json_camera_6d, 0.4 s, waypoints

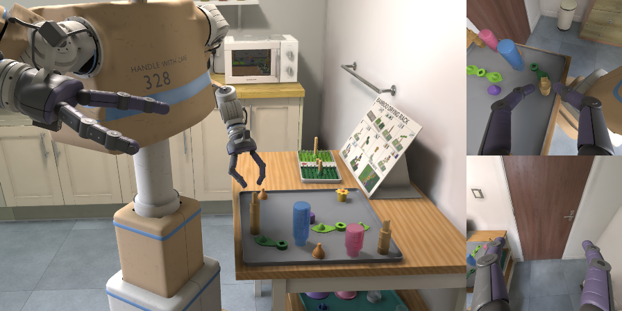R -108 -38 504, 96 28 4, -7 38 -92, 126, tips 0 -74 146, 0 74 147. L 54 78 1236, 25 92 -30, -94 16 -32, 30, tips 0 24 146, 0 -23 147. Base. Camera 713, -2 -92 -38
{"right": {"position": [-0.108, -0.038, 0.504], "rotation": [0.270, -0.884, -0.382, -0.073, 0.377, -0.923], "gripper": 0.126, "thumb": [0.000, -0.074, 0.146], "index": [0.000, 0.074, 0.147]}, "left": {"position": [0.054, 0.078, 1.236], "rotation": [0.247, -0.357, -0.901, -0.935, 0.156, -0.318], "gripper": 0.030, "thumb": [0.000, 0.024, 0.146], "index": [0.000, -0.023, 0.147]}, "base": [0.000, 0.000, 0.000]}

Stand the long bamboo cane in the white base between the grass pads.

{"right": {"position": [-0.107, -0.038, 0.504], "rotation": [0.270, -0.884, -0.381, -0.073, 0.376, -0.924], "gripper": 0.126, "thumb": [0.000, -0.074, 0.146], "index": [0.000, 0.074, 0.147]}, "left": {"position": [0.058, 0.097, 1.235], "rotation": [0.241, -0.356, -0.903, -0.938, 0.152, -0.310], "gripper": 0.030, "thumb": [0.000, 0.024, 0.146], "index": [0.000, -0.023, 0.147]}, "base": [0.000, 0.000, 0.000]}
